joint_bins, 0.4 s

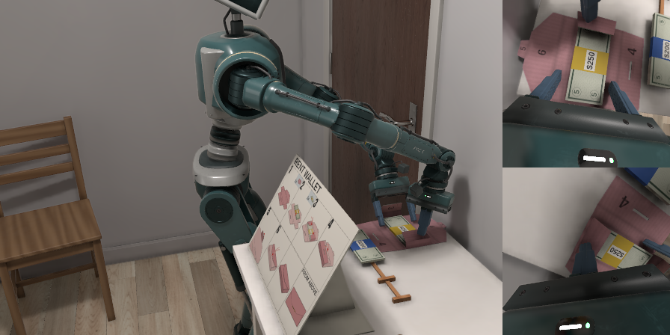R joints 80 39 -112 65 96 -72 -29, 504 -333 40, -18 -9 -98, -80 59 9, 0. L joints 56 -12 -90 48 -105 38 -25, 464 -227 17, 12 -61 -79, -98 -19 0, 88. Torso joints 442. Base. Camera 66 -1637 828, -1 92 -40, 100 -1 -6

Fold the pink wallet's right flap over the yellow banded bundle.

128 124 126 125 134 130 185 0 128 128 128 128 128 128 128 204 128 128 128 128
